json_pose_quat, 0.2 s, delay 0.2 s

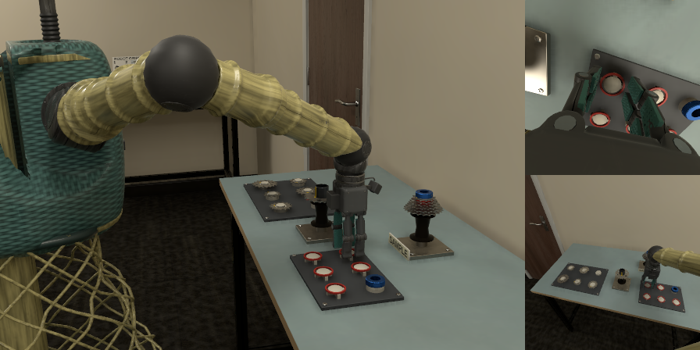R 580 -562 39, 0 1 -100, -21 -98 -1, 47. Base. Camera -95 -1578 564, 40 87 -28, 91 -42 -3
{"arm": {"position": [0.580, -0.562, 0.039], "rotation": [0.004, -0.994, 0.108, 0.002], "gripper": 0.047}, "base": [0.000, 0.000, 0.000]}

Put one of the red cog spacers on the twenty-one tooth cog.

{"arm": {"position": [0.579, -0.562, 0.035], "rotation": [0.005, -0.994, 0.108, 0.001]}}
